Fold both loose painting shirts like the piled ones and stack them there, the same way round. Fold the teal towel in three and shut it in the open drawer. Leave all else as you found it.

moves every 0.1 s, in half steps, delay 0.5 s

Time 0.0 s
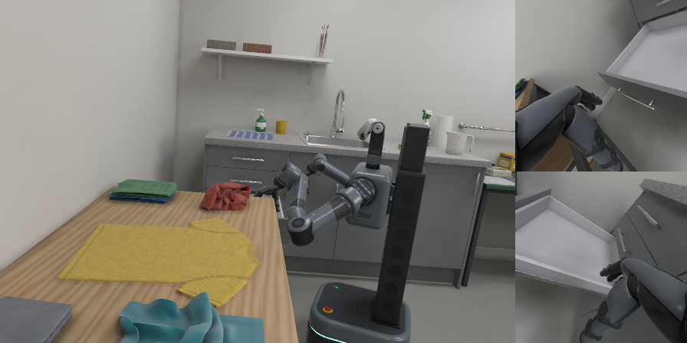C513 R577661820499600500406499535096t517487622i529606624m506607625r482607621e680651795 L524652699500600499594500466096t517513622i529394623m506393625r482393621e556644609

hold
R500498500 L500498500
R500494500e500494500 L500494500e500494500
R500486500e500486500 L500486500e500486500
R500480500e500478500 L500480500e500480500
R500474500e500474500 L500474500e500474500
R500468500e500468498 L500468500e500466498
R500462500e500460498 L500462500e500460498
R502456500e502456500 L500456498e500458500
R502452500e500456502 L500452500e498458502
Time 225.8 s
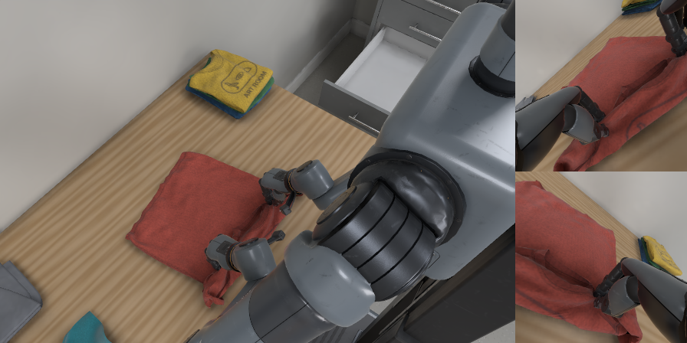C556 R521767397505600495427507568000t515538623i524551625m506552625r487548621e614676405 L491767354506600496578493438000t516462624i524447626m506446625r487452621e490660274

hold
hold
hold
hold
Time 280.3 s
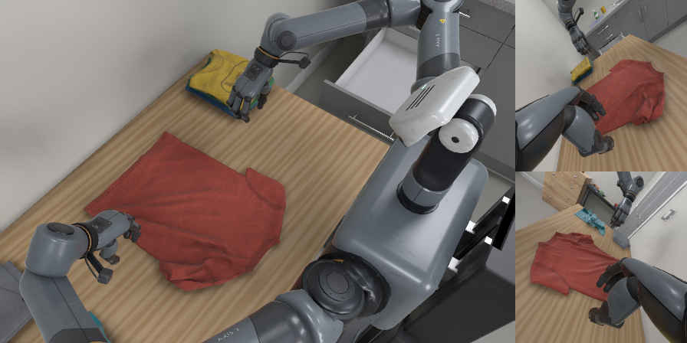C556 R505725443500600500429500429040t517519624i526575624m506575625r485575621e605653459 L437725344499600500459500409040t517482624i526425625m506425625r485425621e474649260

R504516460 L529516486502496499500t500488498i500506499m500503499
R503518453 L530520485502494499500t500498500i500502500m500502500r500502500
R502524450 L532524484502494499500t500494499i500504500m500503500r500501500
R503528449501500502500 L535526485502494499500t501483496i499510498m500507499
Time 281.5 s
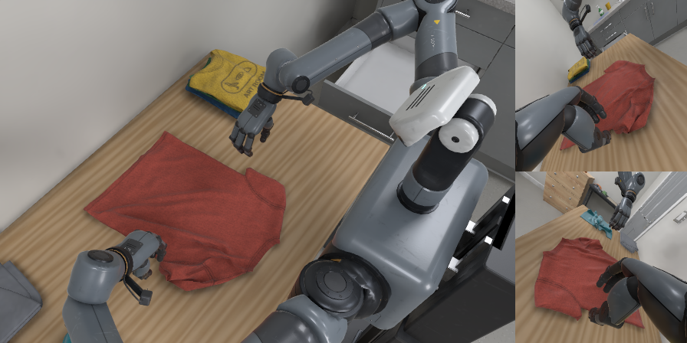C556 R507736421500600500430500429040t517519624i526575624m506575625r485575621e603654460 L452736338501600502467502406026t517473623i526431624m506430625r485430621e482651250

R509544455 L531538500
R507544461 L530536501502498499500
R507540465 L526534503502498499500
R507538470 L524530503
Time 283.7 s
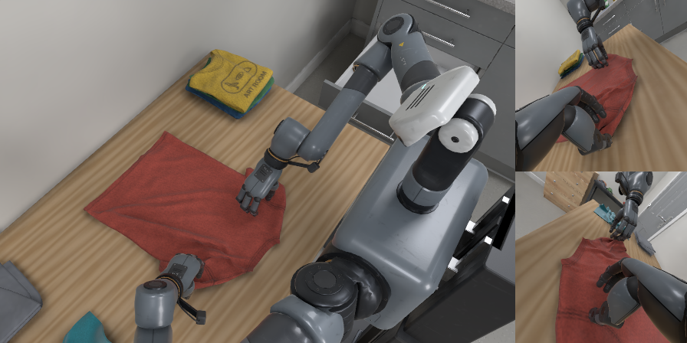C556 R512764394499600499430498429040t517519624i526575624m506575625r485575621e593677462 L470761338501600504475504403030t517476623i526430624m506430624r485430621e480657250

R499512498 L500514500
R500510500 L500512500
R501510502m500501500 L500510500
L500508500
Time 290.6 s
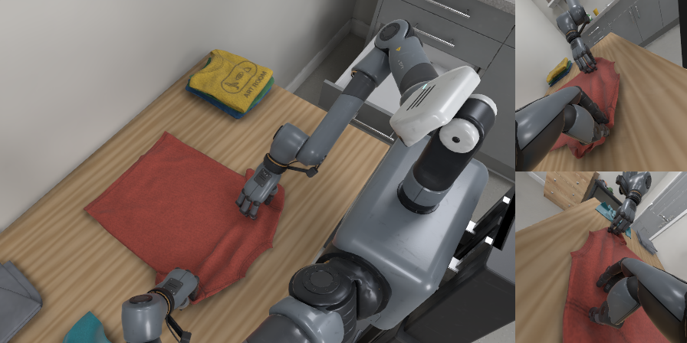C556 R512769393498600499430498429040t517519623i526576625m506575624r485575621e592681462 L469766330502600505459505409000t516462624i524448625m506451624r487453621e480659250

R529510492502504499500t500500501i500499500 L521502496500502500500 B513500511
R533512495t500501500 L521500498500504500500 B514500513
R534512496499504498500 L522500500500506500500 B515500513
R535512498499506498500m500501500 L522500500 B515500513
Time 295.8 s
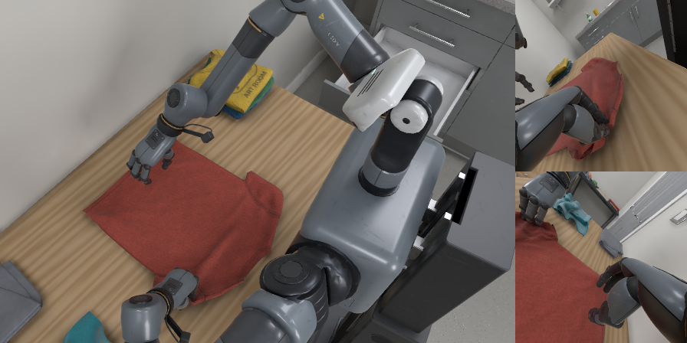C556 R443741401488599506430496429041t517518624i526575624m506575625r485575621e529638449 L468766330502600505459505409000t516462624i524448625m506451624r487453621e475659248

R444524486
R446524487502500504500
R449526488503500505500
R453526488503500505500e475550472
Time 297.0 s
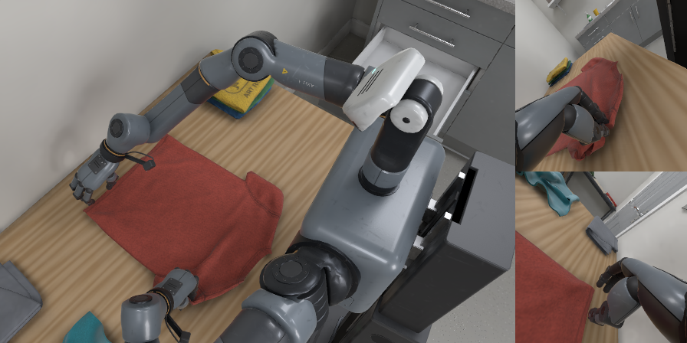C556 R408756393481598510430494429041t517518624i526575624m506575625r485575621e506662426 L468766330502600505459505409000t516462624i524448625m506451624r487453621e475659248

R499512489
R499512489
R500514491
R500516491
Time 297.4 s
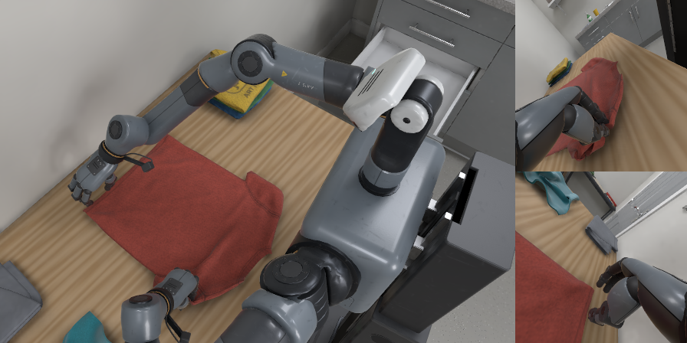C556 R407756393480598510430493429041t517518624i526575624m506575625r485575621e505664425 L468766330502600505459505409000t516462624i524448625m506451624r487453621e475659248

R500518491
R501520493
R501520493
R502520495
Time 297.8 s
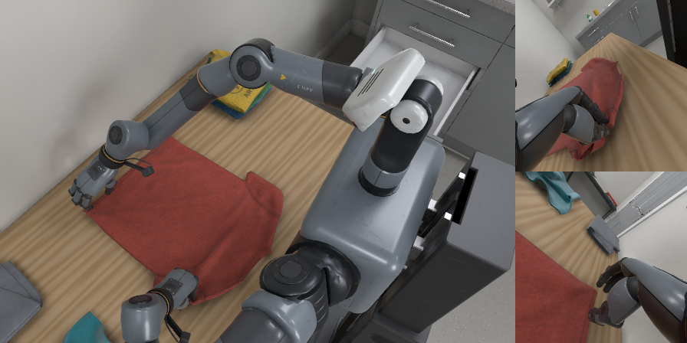C556 R407759391481598510430493429041t517518624i526575624m506575625r485575621e505666424 L468766330502600505459505409000t516462624i524448625m506451624r487453621e475659248

R500518496
R499518498
R501518497
R501516497
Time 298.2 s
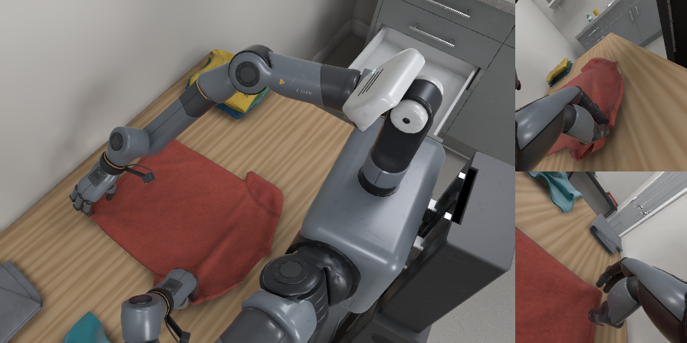C556 R407763389481598510430493429041t517518624i526575624m506575625r485575621e504669423 L468766330502600505459505409000t516462624i524448625m506451624r487453621e475659248

R500512500
R500512500
R502508499
hold
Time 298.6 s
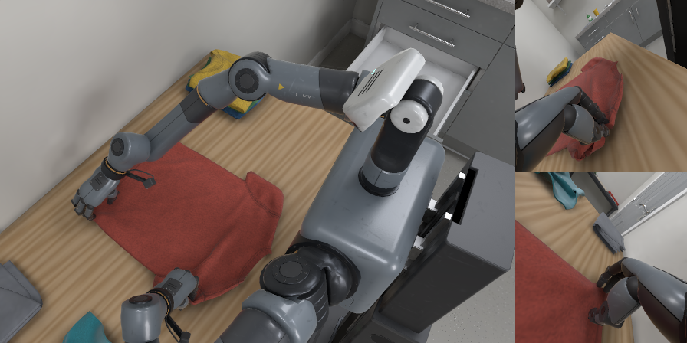C556 R407767388481598510430493429041t517518624i526575624m506575625r485575621e504673422 L468766330502600505459505409000t516462624i524448625m506451624r487453621e475659248

Rt501501500
hold
Rt501503500i500498500m500496499r500497500
Rt501505500i500496500m500494499r500495500
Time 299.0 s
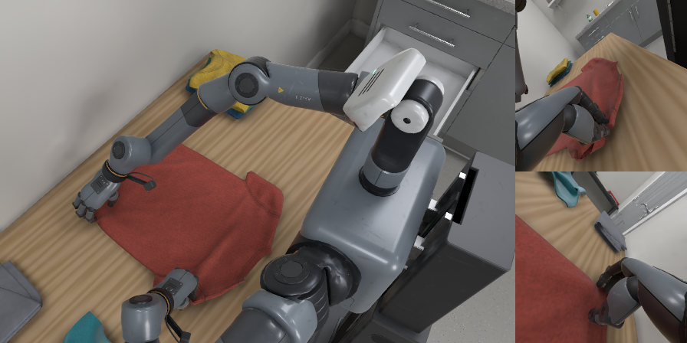C556 R407769388480598510430493429041t516518624i526575624m506575625r485575621e504676422 L468766330502600505459505409000t516462624i524448625m506451624r487453621e475659248

Rt501505500r500495500
Rt501505500i500496500m500495500r500495500
Rt501505500i500496500m500496500r500495500
Rt501505500m500496500r500494500
Rt501505500i500496500m500496500r500494500
Rt501506500i500496500m500496500r501494500
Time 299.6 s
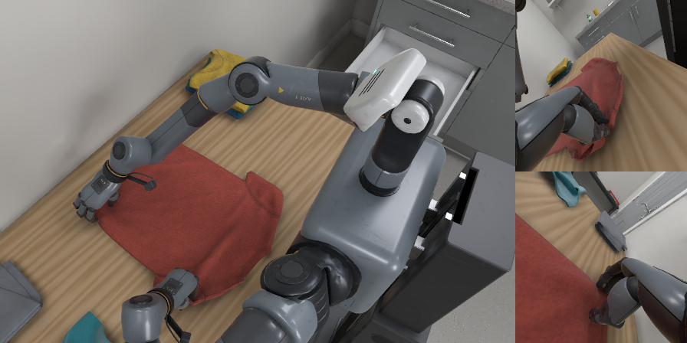C556 R407769388480598510430493429037t516519624i526573624m506572624r485572621e504675421 L469766330502600505459505409000t516462624i524448625m506451624r487453621e475659248

Rt501506500m500496500r501494500
Rt502506500i500496500m500496500r501494500
Rt502506499i500496500m500496500r501494500
Rt501506499i500496500m500495500r501494500
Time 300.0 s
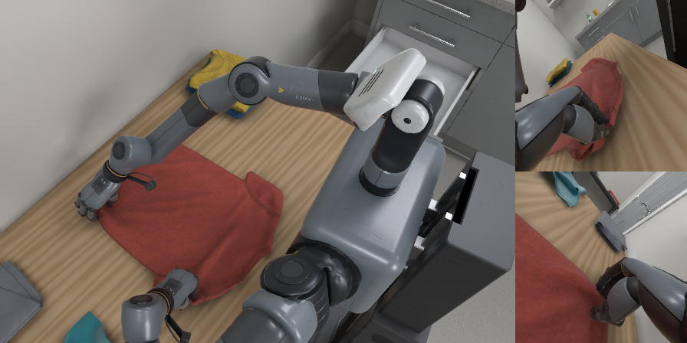C556 R407769388480598510430493429028t515523624i525568624m506566624r486566621e504675421 L469766330502600505459505409000t516462624i524448625m506451624r487453621e475659248

Rt501506500i500496500m500495500r501494500
Ri500496500m500495500r501494499
Rt501505500i500496500m500495500
Rt501507500i500495500m500495500r500497500
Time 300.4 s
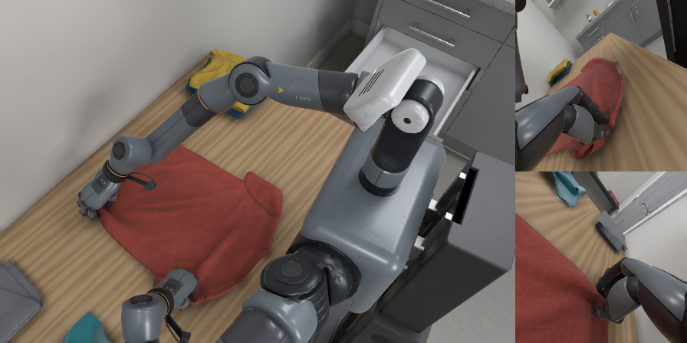C556 R407769388480598510430493429018t515528624i525564624m506561624r486558621e504676422 L468766330502600505459505409000t516462624i524448625m506451624r487453621e475659248

Rt501507500i500495500m500495500
Rt501507500i500495500m500494500
R501506502t501503499i499494500
Ri499493499
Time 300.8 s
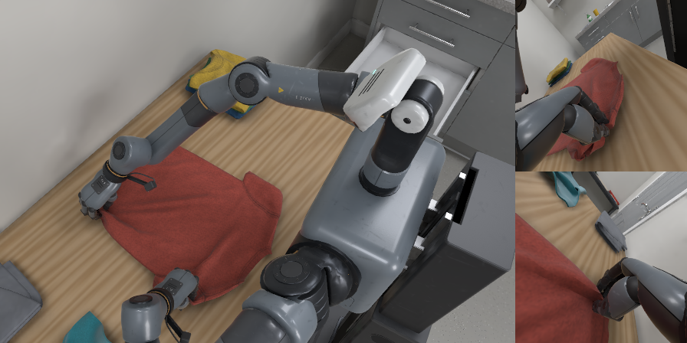C556 R407769388480598510430493429009t516532624i525559625m506556625r487550621e504676422 L468766330502600505459505409000t516462624i524448625m506451624r487453621e475659248

Rt502508498i500496499m500496498
Rt503524493i499490496m500493496
Rt506538483i499483491m500488493
Rt508548474i498476487m500484491
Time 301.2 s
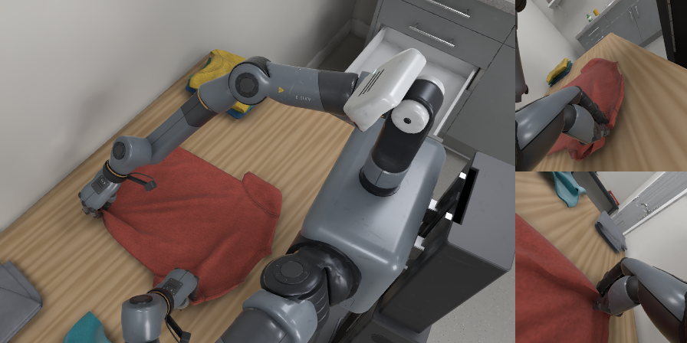C556 R407769388480598510430493429002t515535625i524555625m506552626r487547621e504676422 L468766330502600505459505409000t516462624i524448625m506451624r487453621e475659248

hold
hold
hold
R503506501
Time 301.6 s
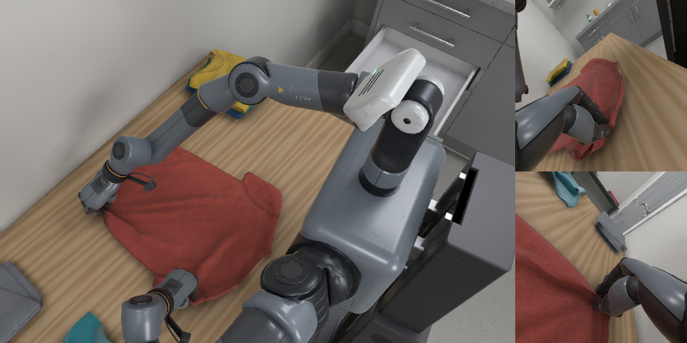C556 R407769388480598510430493429000t515534625i524551625m506550626r487547621e504676422 L468766330502600505459505409000t516462624i524448625m506451624r487453621e475659248

hold
R504506503
hold
hold
hold
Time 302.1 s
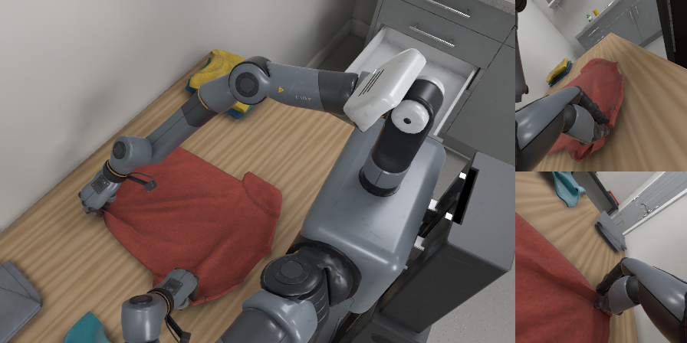C556 R407769388480597510430493429000t515538624i524552625m506551626r487547621e504676422 L468766330502600505459505409000t516462624i524448625m506451624r487453621e475659248

R504506503
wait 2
R504506503
hold
R504506503
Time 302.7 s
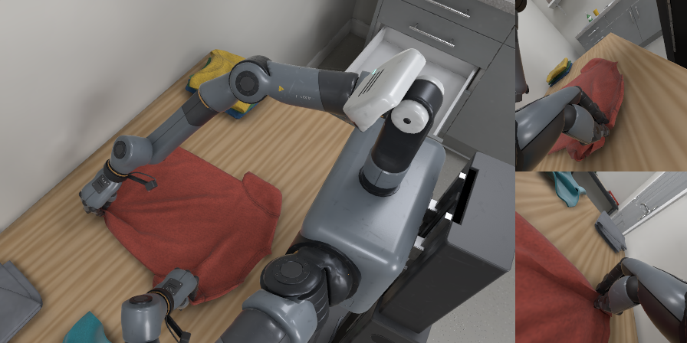C556 R407769388480597510430493429000t515538624i524552625m506551627r487547621e504676423 L468766330502600505459505409000t516462624i524448625m506451624r487453621e475659248

hold
hold
hold
hold
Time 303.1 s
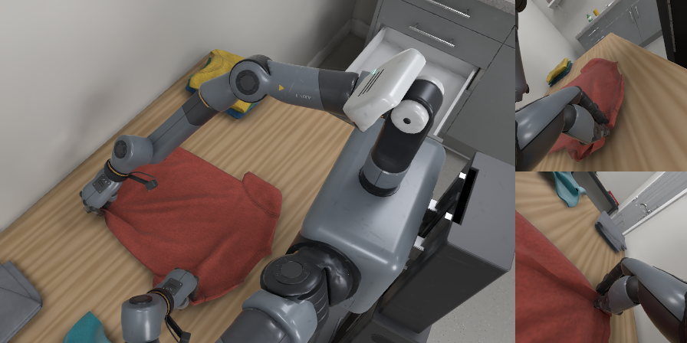C556 R408769388480597510430493429000t515538624i524552625m506552627r487547621e505675423 L468766330502600505459505409000t516462624i524448625m506451624r487453621e475659248

hold
R503496501 L499490503496502497500
R503488501498500501500 L500482504490504494500
R501486502496500502500 L500478504489504492500
R502486504496498502500 L501476506490504494500
R502484504496498502500 L504472507488506495500
R503484505 L507472510488506495500
R505484506496498502500 L507470514489504492500
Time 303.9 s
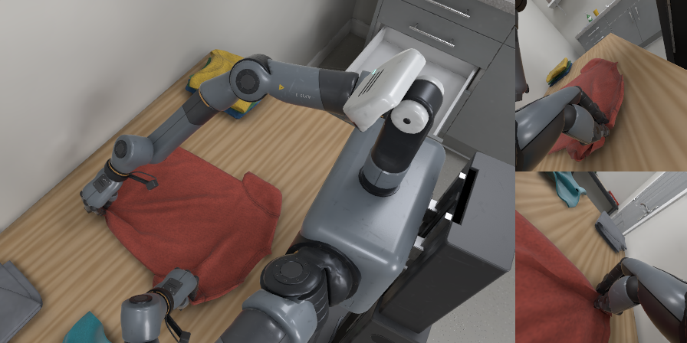C556 R408769388480598510430493429000t514538624i524552625m506552627r487547621e505675424 L468765330503600504458505409000t516462624i524448625m506451624r487453621e474659249

R506484508495498503500 L510470520489504492500
R507486510 L513472522490506494500
R508486512497498504500 L518472527490506494500
R508486512496498504500 L520472530487504493500
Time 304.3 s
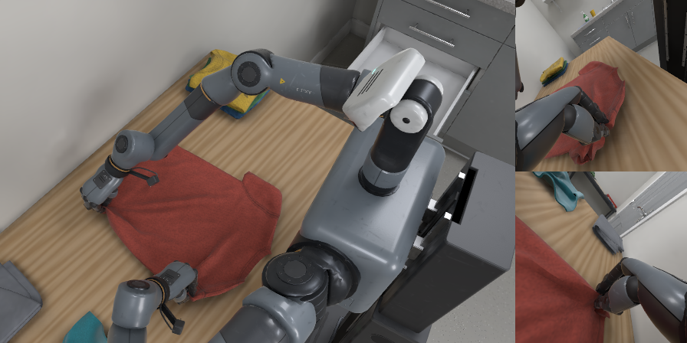C556 R408766389479597507431490429000t514538624i524552625m506552627r487547621e506673427 L469760331508600496455499411000t516462624i524448625m506451624r487453621e473657251

R512488514495498503500 L523476533490504494500
R511490517495498503500 L525480537494504496500
R512492519495498503500 L529484539
R513494518495498503500 L530488541
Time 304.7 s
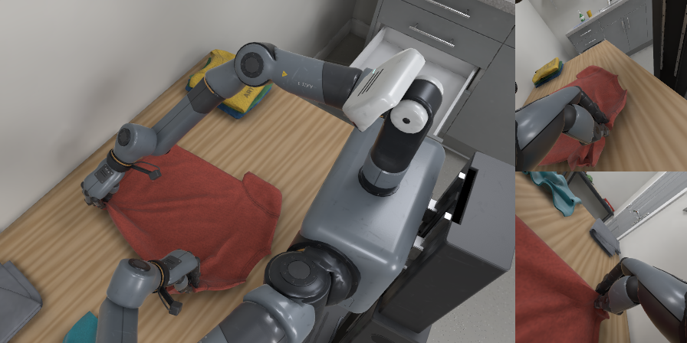C556 R410763391477597505431487428000t514538624i524552625m506552627r487547621e508672431 L471753335513598487452495412000t516462624i524448625m506451624r487453621e470655254

R513496518495498503500 L531492543
R513500518495498503500 L531498543502498499500
R513502521496498504500 L531502543
R514504520496498504500m500483490 L531508543
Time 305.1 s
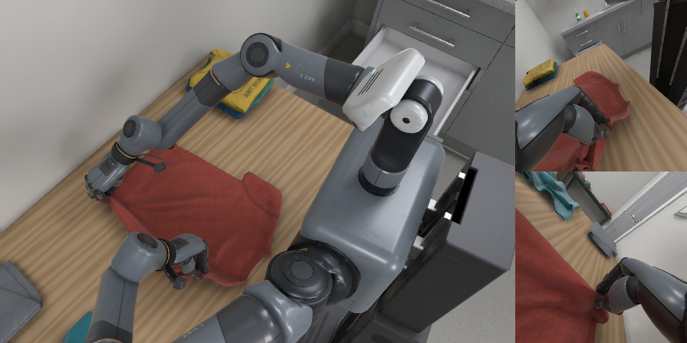C556 R411760393475597502433484428000t514538624i524552625m506552627r487547621e511672437 L475749341516597481449491414000t516462624i524448625m506451624r487453621e465654260

R513504518 L529512539
R511506517495500503500 L527516536
R510508515495498503500 L523520533
R509510513495498503500 L522524529
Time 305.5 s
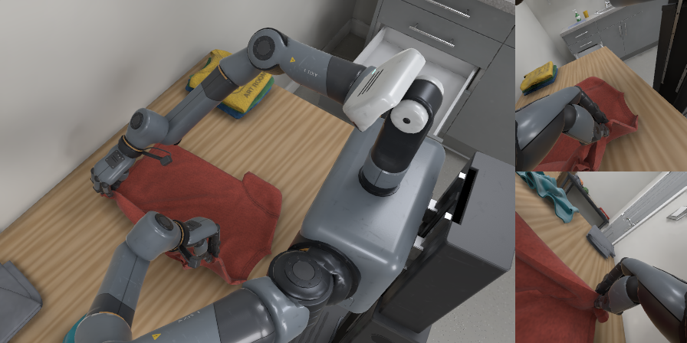C556 R414759397472596497434478428000t514538624i524552625m506552627r487547621e515674443 L482746351516597480449491414000t516462624i524448625m506451624r487453621e460654268

R508510512496498504500 L520524526
R507510510 L515524521
R506510508496498502500 L513526518
R504510507496498502500 L511526512
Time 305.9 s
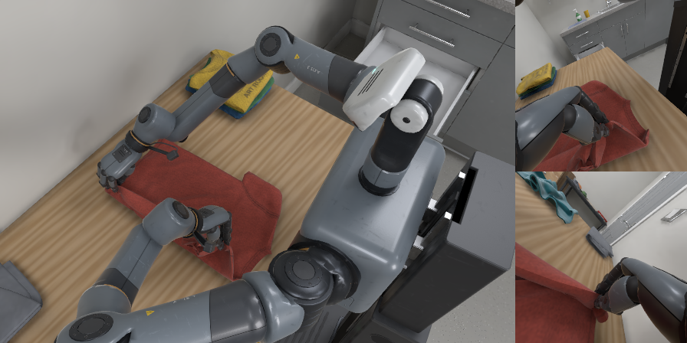C556 R416760402470595493435474428000t514539624i524552625m506552627r487547621e519677447 L488749360517597480449491414000t516462624i524448625m506451624r487453621e455655278

R504512507496500502500 L509524509
R502508504497500504500 L506522508
R503508501496500502500 L504522507
R503508501496498502500 L502520504
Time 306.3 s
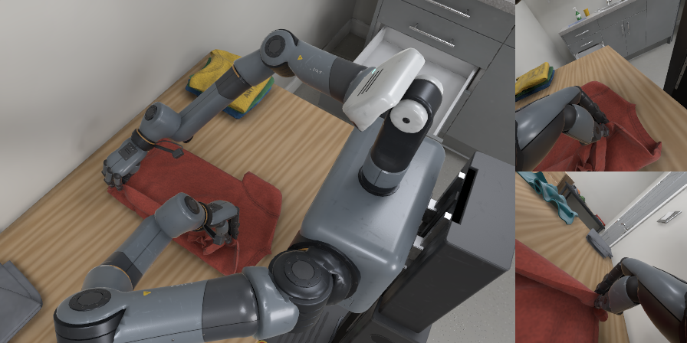C556 R418762404467594490437471428000t514539624i524552625m506552627r487547621e522681450 L492754366517597480449491414000t516462624i524448625m506451624r487453621e451658286

R500506500 L501518502
R500504500 L500510500
hold
hold
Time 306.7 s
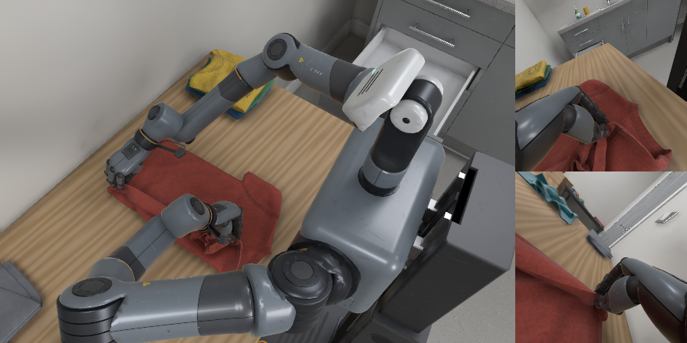C556 R419764405466593488438468428000t514539624i524552625m506552627r487547621e524685450 L494759369517597481449491414000t516462624i524448625m506451624r487453621e450662291

L502500499
R500498500
R499496498 L497492495
R498494496 L493482490
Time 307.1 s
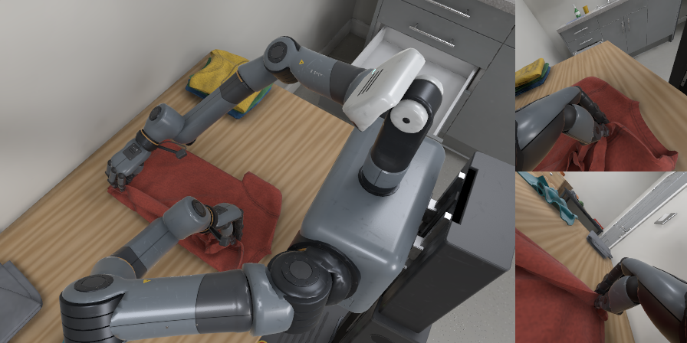C556 R419765405465593486439466429000t514539624i524552625m506552627r487547621e524687450 L494763369517597481449491414000t516462624i524448625m506451624r487453621e449664293

R498492496 L492478488
R497492495 L491478487
R496492496 L489476483
R497492495 L487476482
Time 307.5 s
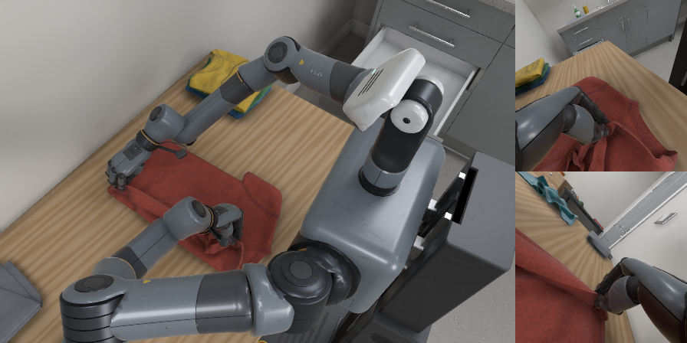C556 R419765405465593486439466429000t514539624i524552625m506552627r487547621e524687450 L495763369516597481450491414000t516462624i524448625m506451624r487453621e449664293

R496492493 L486476480
R495492494 L485476479
R494490492 L484478477
R493490490 L480480474
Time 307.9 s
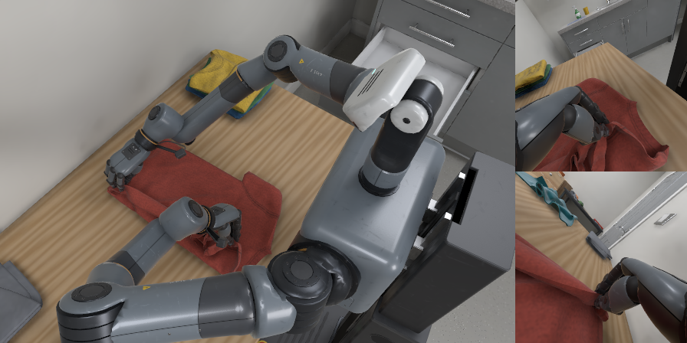C556 R418764405465593486439466429000t514539624i524552625m506552627r487547621e524686450 L493759367516597481449492414000t516462624i524448625m506451624r487453621e450661288

R494492488 L477482467
R492492488 L472484463
R492492488 L471486461
R494492492 L471486461
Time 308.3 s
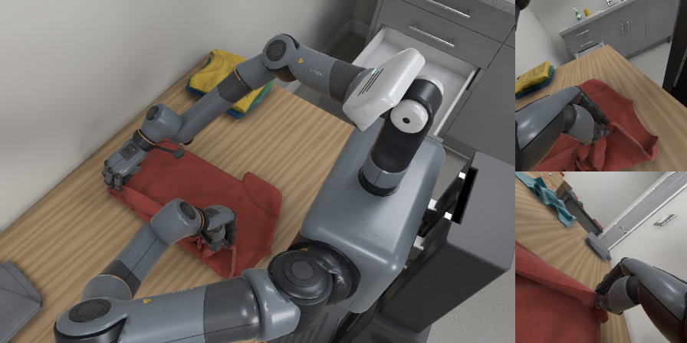C556 R417762403465593486439466428000t514539624i524552625m506552627r487547621e523685450 L490754362516597481450492414000t516462624i524448625m506451624r487453621e453658281

L478490471
R502502504 L487496484
R506506508 L501506502
R506508512 L512514519
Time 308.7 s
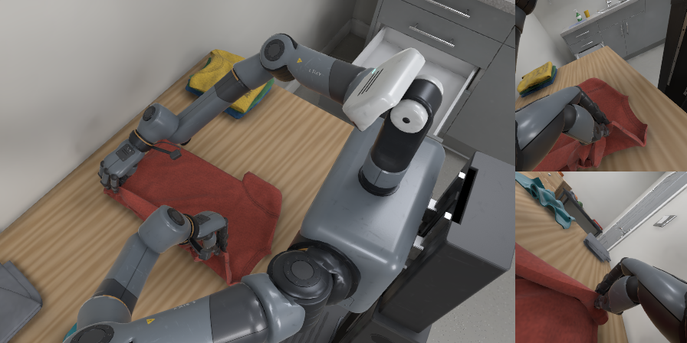C556 R416760401465593486439466429000t514539624i524552625m506552627r487547621e521683448 L485750355516597481450492414000t516462624i524448625m506451624r487453621e457656272

R506510512 L519522529
R507510510 L522528531
R506510508 L521528528
R505508506 L515526521500500500500
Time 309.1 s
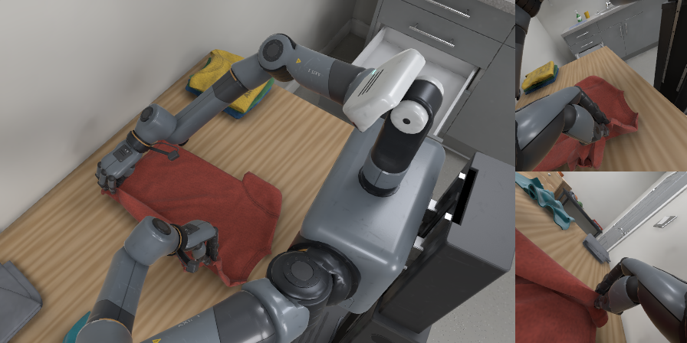C556 R415759400465593486439466428000t514539624i524552625m506552627r487547621e521683448 L481748349517597481450492414000t516462624i524448625m506451624r487453621e461655265

R504508504 L513524518
R504508504 L511526517e487508527
R503508505 L509526513
R502508504 L508524512
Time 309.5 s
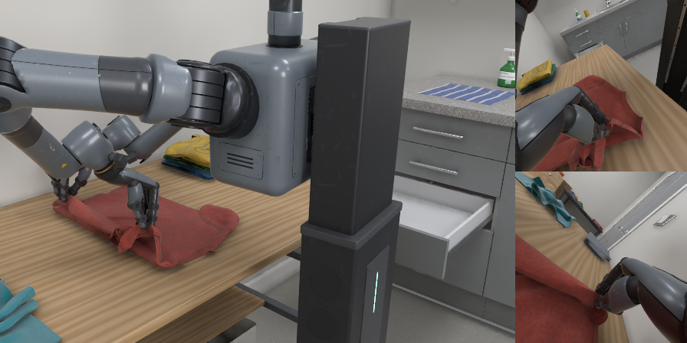C520 R380642583464593489432466435000t514539624i524552625m506552627r487547621e489565619 L442633528515597479441491420000t516462624i524448625m506451624r487453621e407538448

R503508501 L510522508
R503506501 L507518507
R501504502 L503510505
L501504502
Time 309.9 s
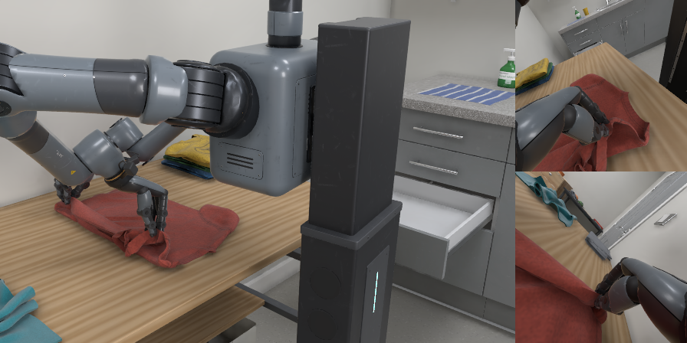C520 R381644584464593489432466435000t514539624i524552625m506552627r487547621e490566619 L445639532515597479441491420000t516462624i524448625m506451624r487453621e404541456

hold
hold
hold
hold
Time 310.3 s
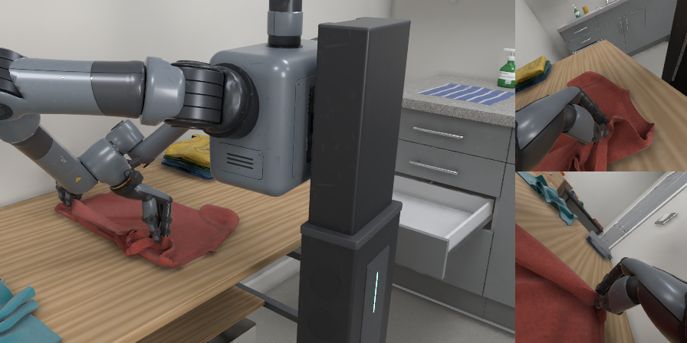C520 R381646584464593489432466435000t514539624i524552625m506552627r487547621e491568619 L447644534515597479441491420000t516462624i524448625m506451624r487453621e403544460

R502498499504498495500i498476487 L503500501
R502494499508498490500t507533483i499485492m500491493r499506501 L504498502t505469485i499517492m500505496r499494501
R499494498510498486500t503506496i501505499m500510499r499514501 L505498504t502494497i500497499m500490500r499486501
R500496500510498486500t502482500i502520501m500520499r498523501 L503498505t500515500i502481499m500479500r498478500
R500494500510496486500t502477500i502521499m500518498r498522500 L503500505t500520500i502480499
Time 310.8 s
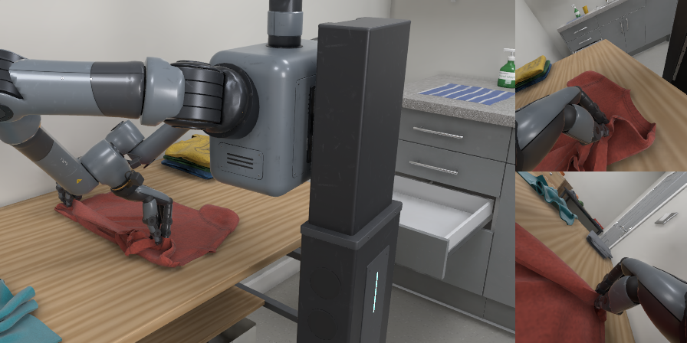C520 R381646585464593489432466435000t514539624i524552625m506552627r487547621e491568619 L447644534515597479441491420000t516462624i524448625m506451624r487453621e403544460

R500494500510496486500t502477501i502518499m500515499r499513499 L504498507t500520500i502482499m500485500r499491499
R500494500511498488500t501491499i501507499m500506499r499506499 L505498504t500508500i501493500m500494500r499494499
R502494499511498488500t500498500m500502500r500502499 L505498504i500499500
R500494500510498486500i500499500 L505500504
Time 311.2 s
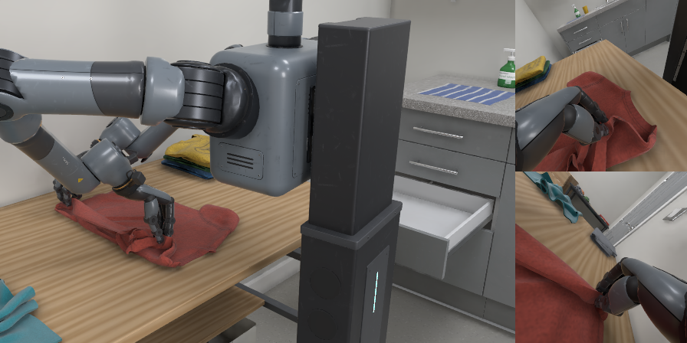C520 R382645584471596494431475432001t515540623i524557625m506558625r487557622e487562617 L448644535515597479441491420000t517460623i524445625m506445624r487443622e402544461

R500494500510496486500 L503498505t500499500
R502496499509496487500t500501500 L502490503
R501496497510498489500 L501482502
R501496497511498488500 L500478500
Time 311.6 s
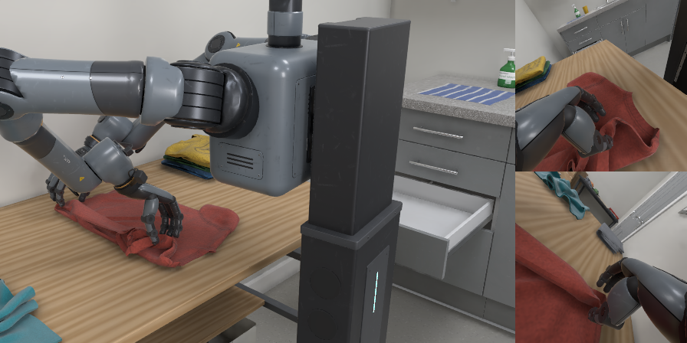C520 R382645585480598502431487429042t517518623i526576624m506575624r485575621e481553613 L448644536515597479441491420037t517480623i526426624m506427624r485428621e402544462

R502496499511498488500 L502474499
R502496499512498485500e481488467 L500474500
R502496499514496484500 L498474501
R503496501514496484500e483500470 L498474501
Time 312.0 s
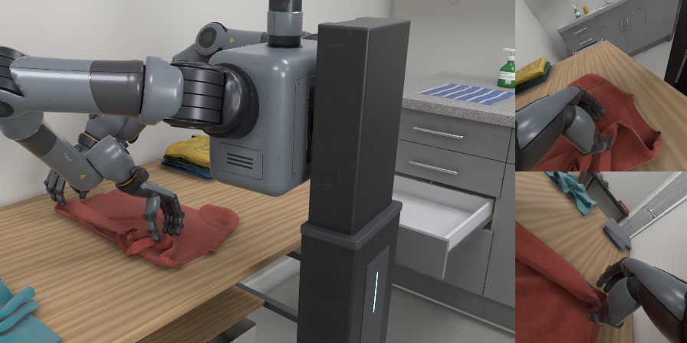C520 R383644585490599508432499427041t517518624i526575624m506575624r485575621e476547606 L449642537515597479441491420036t517480623i526427624m506427624r485427621e402544463

R504498502514496484500 L498476501
R508500505510498489500e495504489 L498482501
R510498508504500495500e502502506 L497484502
R514500515e509498518 L494486499
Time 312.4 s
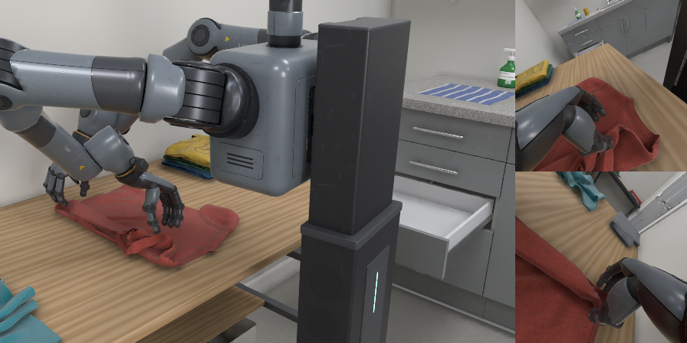C520 R383643585500598518434513426040t517518624i526575624m506575624r485575621e472543599 L449637537515597479441491420036t517479623i526427624m506427624r485427621e403540462

R517500520e511494521 L490488495
R521500522e514494526 L484490489
R522500524e517496530 L477490486
R526500526e519498533 L474490481
